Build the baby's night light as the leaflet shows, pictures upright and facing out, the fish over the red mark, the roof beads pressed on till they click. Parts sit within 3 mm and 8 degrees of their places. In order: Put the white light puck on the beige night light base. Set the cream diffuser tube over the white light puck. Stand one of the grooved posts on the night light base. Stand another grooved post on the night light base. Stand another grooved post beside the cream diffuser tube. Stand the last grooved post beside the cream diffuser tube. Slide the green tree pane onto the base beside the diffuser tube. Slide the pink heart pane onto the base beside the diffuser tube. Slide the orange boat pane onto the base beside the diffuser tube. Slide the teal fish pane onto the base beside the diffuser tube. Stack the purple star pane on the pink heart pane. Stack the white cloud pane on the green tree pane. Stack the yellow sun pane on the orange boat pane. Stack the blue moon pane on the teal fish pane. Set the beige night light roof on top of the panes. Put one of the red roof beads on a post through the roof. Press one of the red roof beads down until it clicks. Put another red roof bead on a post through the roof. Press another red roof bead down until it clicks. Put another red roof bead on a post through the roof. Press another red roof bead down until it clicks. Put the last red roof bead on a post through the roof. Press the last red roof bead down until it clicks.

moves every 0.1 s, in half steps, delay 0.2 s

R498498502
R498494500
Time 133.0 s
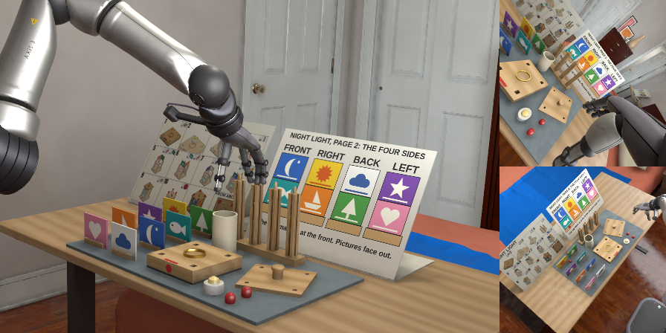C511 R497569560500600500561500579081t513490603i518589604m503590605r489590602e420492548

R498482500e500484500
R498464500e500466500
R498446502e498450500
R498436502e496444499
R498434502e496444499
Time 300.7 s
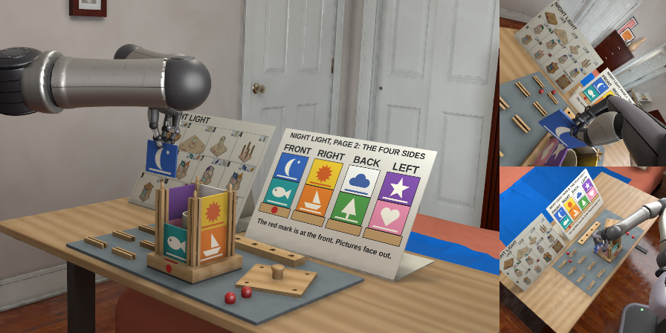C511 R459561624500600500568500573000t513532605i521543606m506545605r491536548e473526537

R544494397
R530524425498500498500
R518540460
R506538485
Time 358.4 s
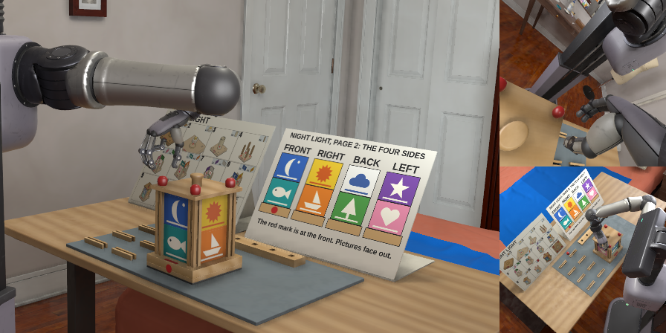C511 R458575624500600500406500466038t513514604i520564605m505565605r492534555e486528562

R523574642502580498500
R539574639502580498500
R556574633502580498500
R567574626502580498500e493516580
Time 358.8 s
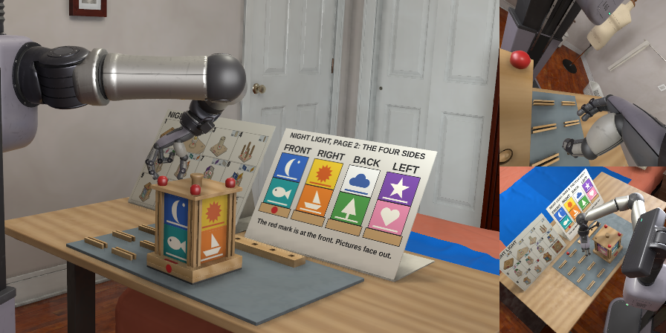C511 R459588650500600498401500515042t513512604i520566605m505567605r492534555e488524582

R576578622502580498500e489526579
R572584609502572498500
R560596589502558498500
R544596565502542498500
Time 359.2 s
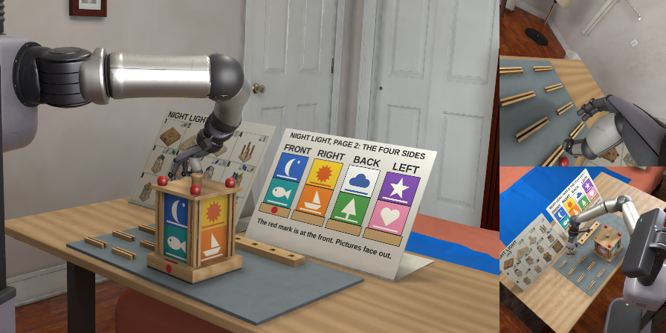C511 R469601671499600498417500556042t513512604i520566605m505567605r492534555e486527595

R525586536
R512562516502512498500
R504536503
hold
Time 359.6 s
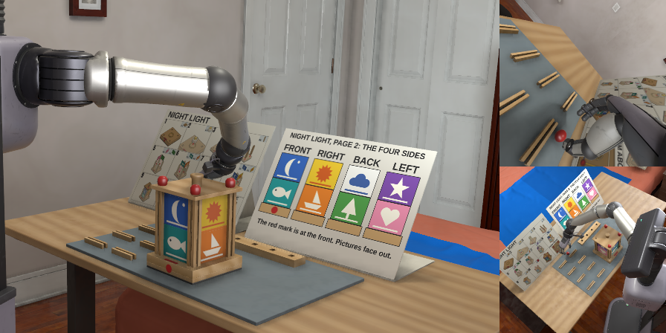C511 R476616681499600499432500574042t513512604i520566605m505567605r492534555e483534604

hold
hold
hold
R498498500
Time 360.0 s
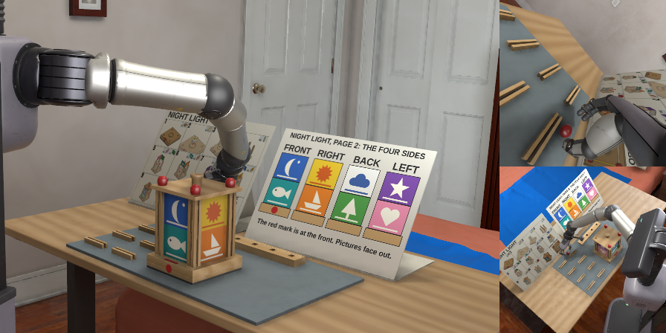C511 R477619681499600500433500574042t513512604i520566605m505567605r492534555e482536605

hold
R498496500
hold
hold
R498498498
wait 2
R498512498t500506500i500495500m500495500
R496526497
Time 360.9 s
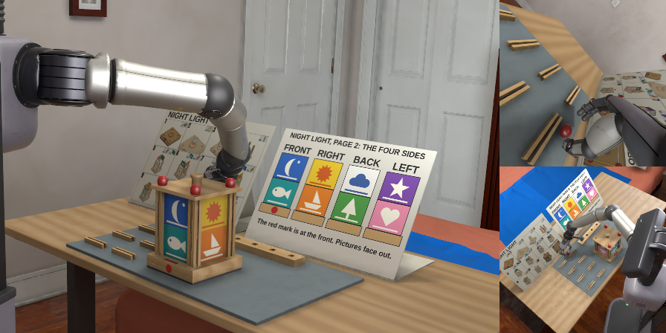C511 R477619681499600500433500574042t513512604i520566605m505567605r492534555e482535605

R496536497500500498500m500495500
R496536499t500504500i500496500m500495500
R498524500i500496500m500495500
Rt499503500i500496500m500495500
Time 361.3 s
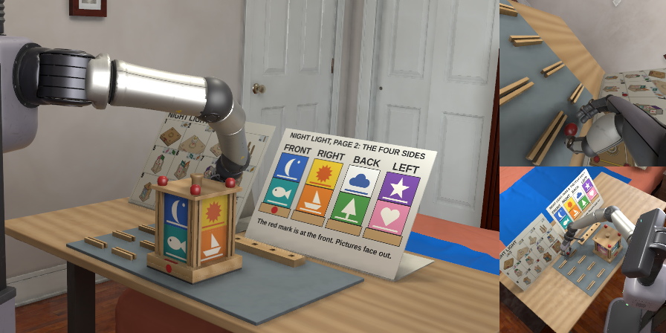C511 R477623681500600500433500574030t513518604i520561605m505561605r492534555e482538606

Rt499503500i500496500m500495500
Rt500503500i500496500m500495500
Rt500504500i500496500m500495500
Ri500496500m500495500
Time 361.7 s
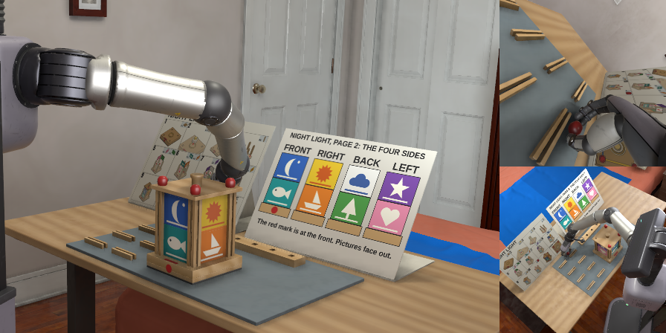C511 R477625681500600500433500574021t512521604i520555605m505554605r492534555e481539606

Rt500504500i500496500m500495500
Rt500499500i500496500m500500499
Rt500502500i499500500m500498499
Rt501507498i499499499m500496498r500500499
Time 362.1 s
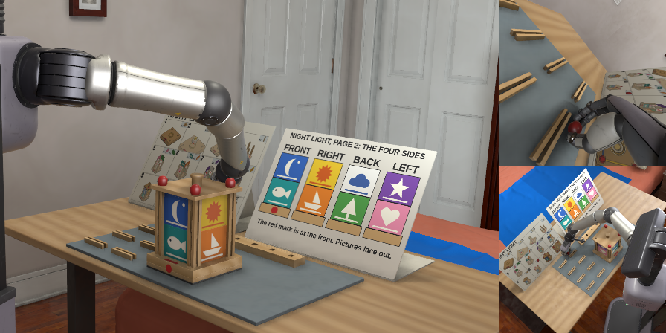C511 R477625681500600500433500574017t513522605i520552605m505551606r492534555e481539606

Rt501510498i499498499r500500497
hold
R498490500i500496499m499495498r500500498
R498474500t500508498r500500498
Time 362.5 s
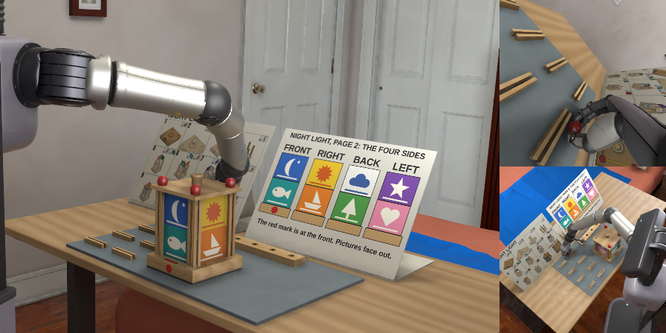C511 R477625681500600500433500574015t513524604i520552605m506551605r492534553e481539606

R498452498r500500498
R499428496r500500498
R498408486r500500498
R496386471r500500498e525440439
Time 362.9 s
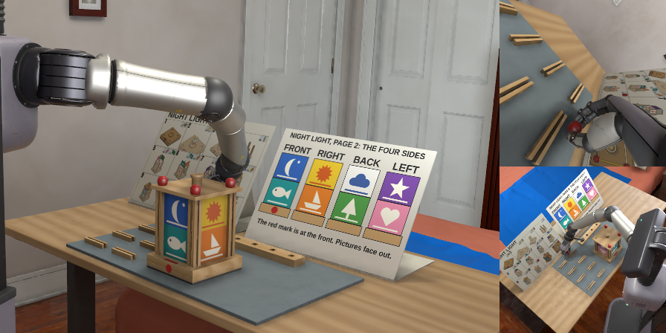C511 R477619681500600500433500574015t513524604i520551605m505551605r492534551e483535604

R495378449e524444410
R494380425t500510497i499496499m500494498r500501498
R493390404t500511497
R491402388
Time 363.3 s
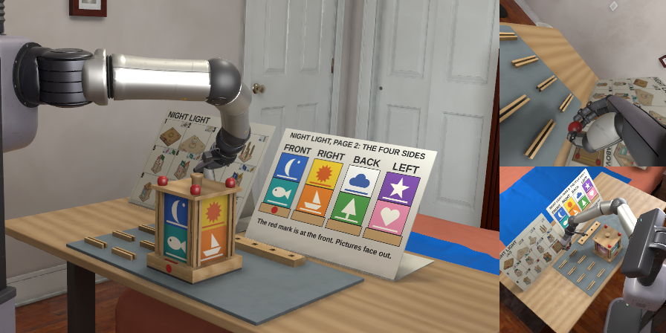C511 R477601674501600500433500574014t513524604i520551605m505551605r492534548e487526592

R490412380500500502500t499510497i499495498r500501499
R489418375
R491420374
R491422376
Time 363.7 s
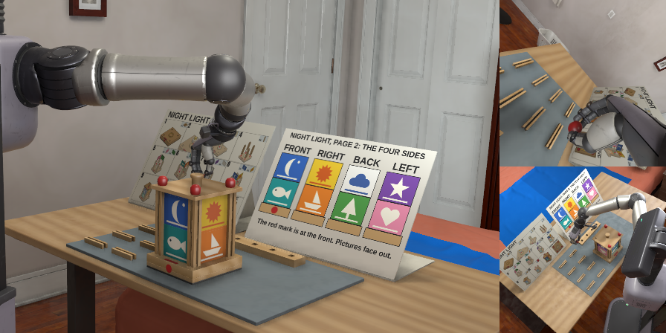C511 R476585655500600501433500575014t513524604i520551605m505551606r492536547e487526568

R494434384e454554391
R494456400
R496486427
R498514457
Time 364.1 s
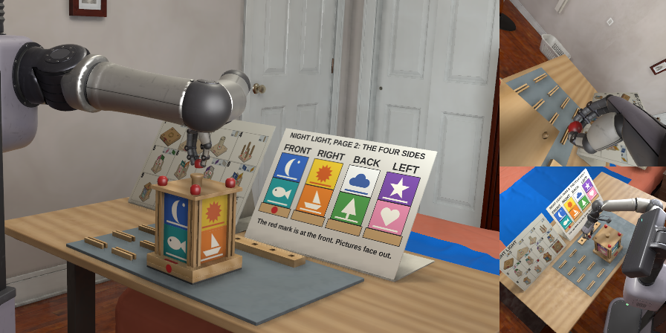C511 R475574636500600501434499575014t512524604i520551605m505551606r492536547e481536548

R498524482
R499520496t500507498i499498499m500495498
R498510500
hold
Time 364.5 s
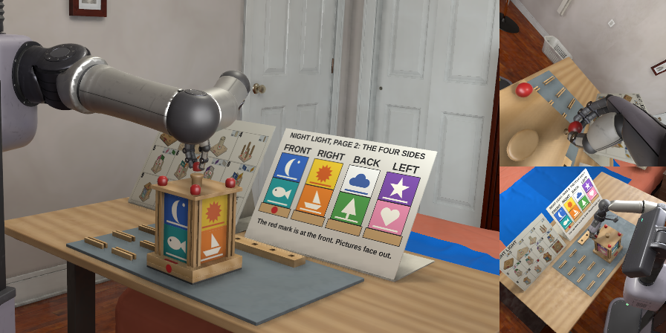C511 R475577631500600500433500575014t512524604i520551605m505551606r492536547e478538543

hold
hold
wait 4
R500500502t499508498i500497500
R500502502
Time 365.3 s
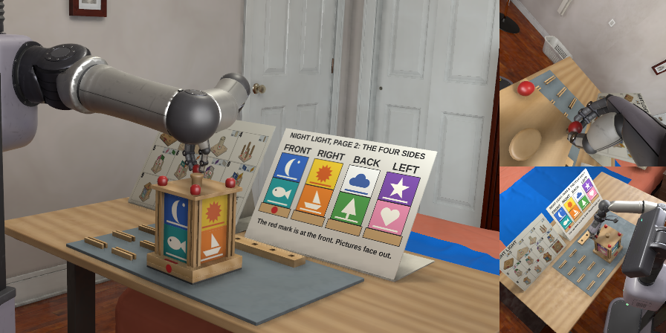C511 R475577631500600500433500575015t512524604i519552604m505551606r492536547e478538543

R500506502t499509498i500496499
R500510502t500509498m500494498
R498512502
R498514500
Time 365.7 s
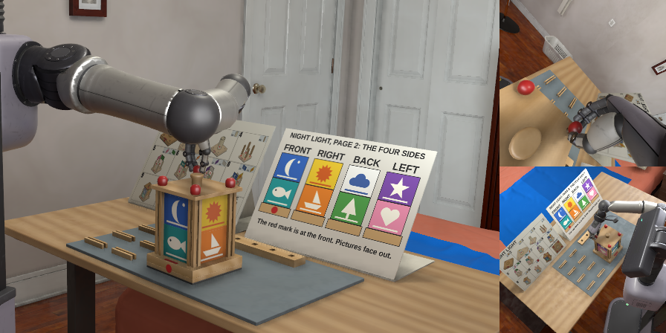C511 R475578631500600500433500575014t512524604i520551605m505551606r492536547e478538543

R498512500
hold
hold
Rt501510497i499497499m500494497
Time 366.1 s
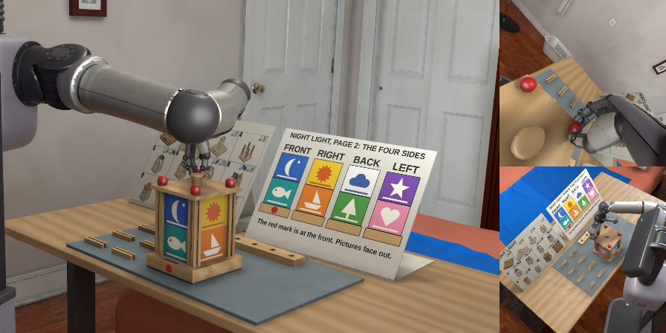C511 R475580631500600500433500575014t512524604i520551605m505551606r492536547e478538543

Rt501511497
hold
R498500502t500508498m500495498
R498498502t500503499i500499499m500498499
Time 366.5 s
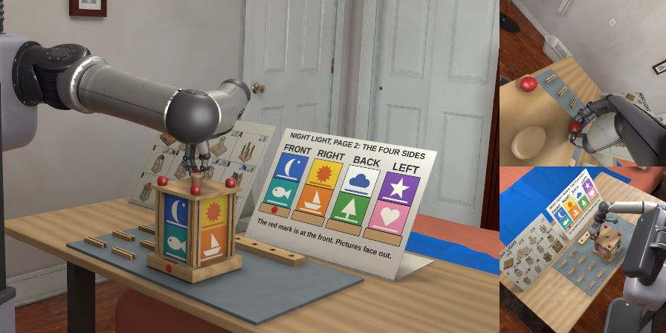C511 R475580631500600500433500575014t512524604i520551605m505550605r492536547e478538543

R498496502t500499500i500501500m500501500
R498494502t500498500i500502500m500502500
R498492502t500498500i500503500m500503500
R498486502i500502500m500502500
R500478500m500502500
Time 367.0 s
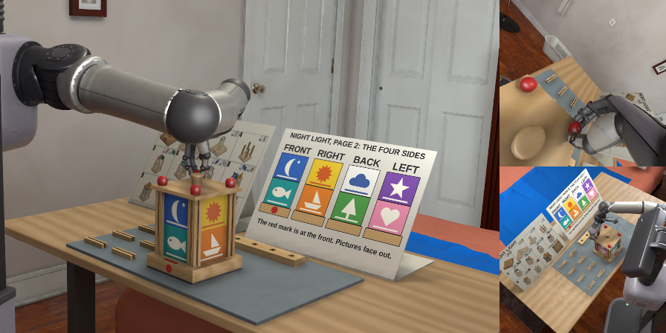C511 R475579631500600500433500575018t512522604i520553605m505552606r492536547e478538543

R500480500t500501500i500502501m500503500r500499504
Rr500498506
Rr500499506
R498498502i500501500r500499505
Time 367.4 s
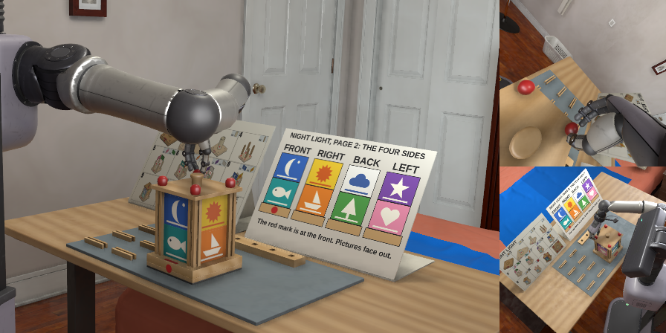C511 R475577631500600500433500575021t512522604i520555605m505556605r492535549e478538543

hold
hold
Rt500504500i500495500m501495500
hold
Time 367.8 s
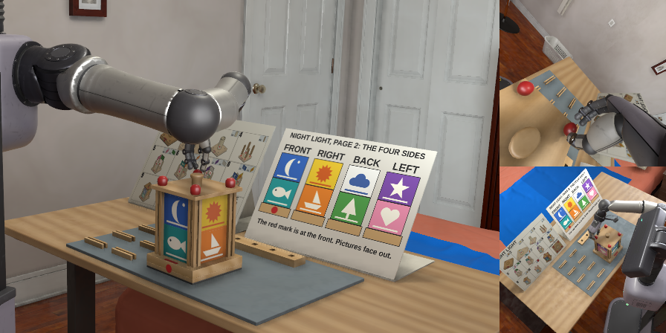C511 R475576631500600500433500575022t512522604i520556605m505557606r492533555e478538543

R498500502t500504501i500494500m500494500
R498506502t500503501i500494500m500494500
R498510502t500504500i500494500m500494500
R498514500t500506500i500494500m500494500
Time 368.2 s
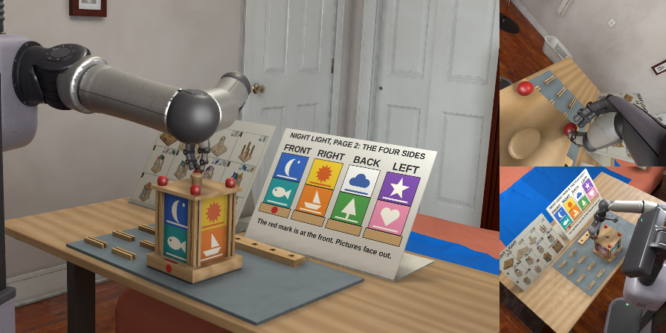C511 R475577631500600500433500575011t512526605i520550606m505550606r492533555e478538544

R498516500t500502499i500494499m500499499
R500520500t501509497i499497498m499496497
R500524500t501510497r500501498
R500526500i499499499m500496499
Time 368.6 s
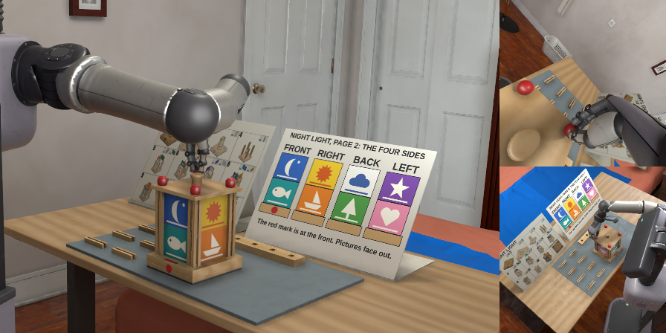C511 R475578631500600501433500575007t512527605i521545605m505548605r492533555e478538543

R500530498i499498499r500500498
R502500502500500500500
R502500500498500500500
hold
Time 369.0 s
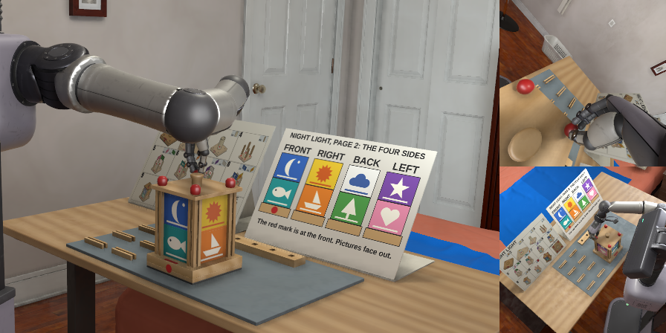C511 R475578631501600502433499575007t512527605i520545605m505548604r492534553e478538543

Rm499494498r500501499
Ri499497499
hold
R498504500498500502500t501506498i500498499m500496498
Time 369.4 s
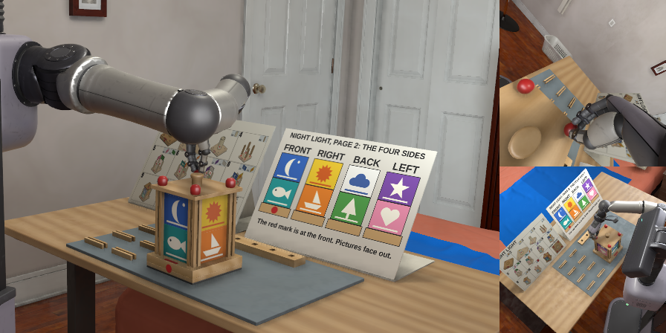C511 R475577631501600501433500574006t512528605i520545605m505548606r492535552e478538543

R498498500t500502500i500499500m500499500
R498492500t500499500i500501500m500501500
R498476500t500498500i500503500m500502500
R498458498t500497500i500504500m500504500
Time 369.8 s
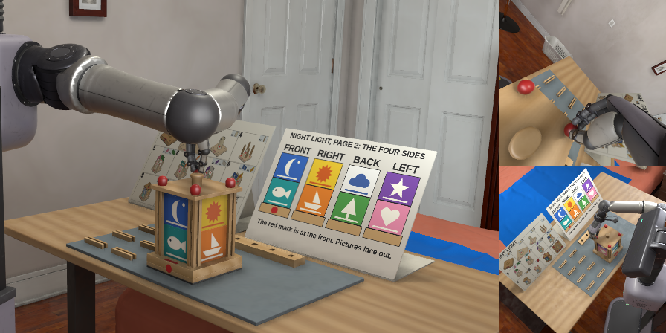C511 R475577631500600500433500574007t512528605i520545605m505549606r492535552e478538543

R498436482t501492500i500510501m500509500r500499501
R499422464t501485500i500517501m500516500r500499502
R498424439t501481500i500521501m500520500r500499503
R498432423i500517500
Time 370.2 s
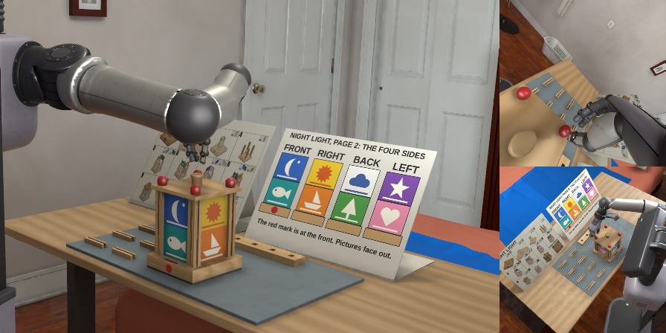C511 R475569628500600500433500575025t512519605i520556606m505558606r492534553e477539542

R498450427m500508499
R498466443
R497480465
hold
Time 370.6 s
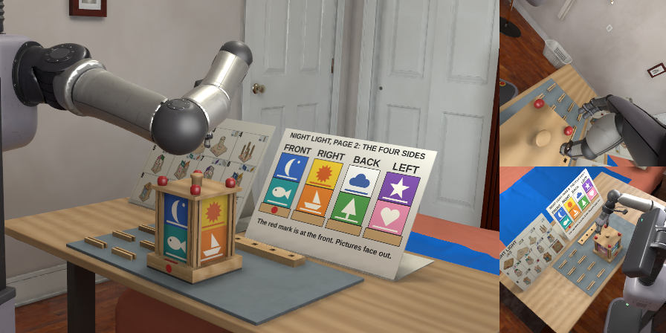C511 R476559617500600501433500575055t513505605i520573606m505573605r492534555e472542536

hold
hold
hold
hold
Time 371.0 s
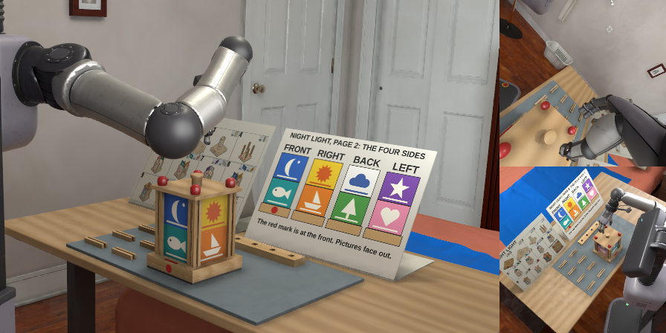C511 R475558615500600500433500575056t513505605i520573606m505573605r492534555e471543535

hold
hold
Rr500500501
hold
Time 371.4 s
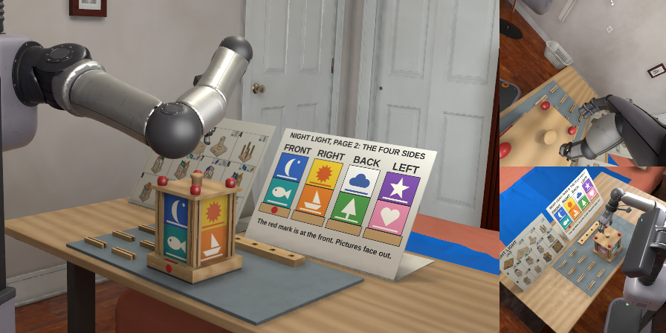C511 R475558615500600500433500574056t513505605i520573606m505573605r492534555e471543535

hold
hold
hold
hold
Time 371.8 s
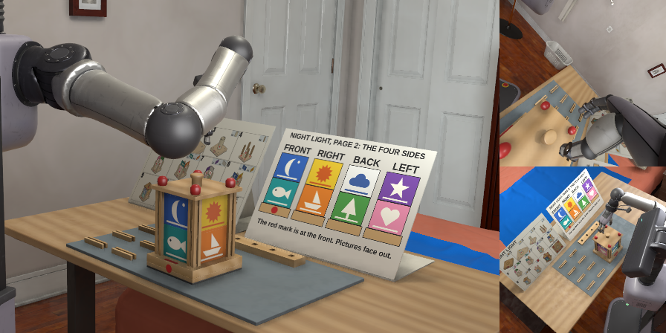C511 R475558615500600500433500574056t513505605i520573606m505573605r492534555e471543535

done
